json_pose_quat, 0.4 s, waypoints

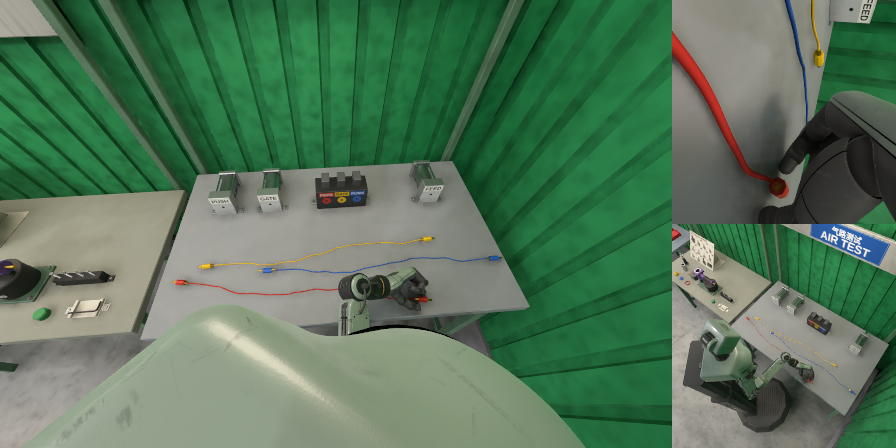R 458 40 14, 21 -79 -57, 97 26 0, 22, tips 19 27 149, 20 85 150, 8 52 90, -14 48 80. Base. Head 43 54. Camera 83 50 790, 42 40 -81, 68 -73 0
{"arm": {"position": [0.458, 0.040, 0.014], "rotation": [0.367, 0.539, 0.703, -0.284], "gripper": 0.022, "thumb": [0.019, 0.027, 0.149], "index": [0.020, 0.085, 0.150], "middle": [0.008, 0.052, 0.090], "ring": [-0.014, 0.048, 0.080]}, "base": [0.000, 0.000, 0.000], "head": [0.754, 0.949]}

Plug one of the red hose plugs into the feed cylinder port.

{"arm": {"position": [0.458, 0.040, 0.016], "rotation": [0.367, 0.541, 0.703, -0.280], "gripper": 0.017, "thumb": [0.019, 0.032, 0.149], "index": [0.020, 0.082, 0.150]}, "base": [0.000, 0.000, -0.001]}
